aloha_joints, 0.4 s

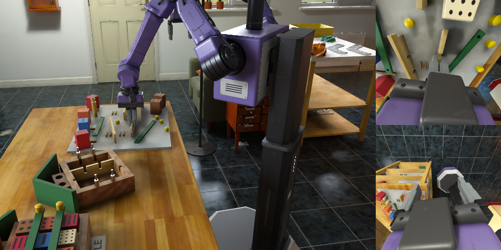R joints 144 36 41 88 100 102 -142, 529 -244 278, 0 0 -100, -62 -79 0, 94. L joints 146 -8 -15 124 42 -32 -86, 402 314 43, -1 0 -100, -82 -57 0, 7. Torso joints 738. Base. Camera -406 1239 596, 47 -78 -42, -86 -52 0
[2.545, -0.140, -0.270, 2.172, 0.730, -0.567, -1.499, 0.07, 2.519, 0.625, 0.723, 1.536, 1.752, 1.772, -2.480, 1.00, 0.738, 0.000, 0.000, 0.000]

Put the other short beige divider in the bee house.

[2.599, -0.177, -0.289, 2.185, 0.751, -0.635, -1.491, 0.07, 2.520, 0.627, 0.723, 1.539, 1.752, 1.770, -2.478, 1.00, 0.739, 0.000, 0.000, 0.000]
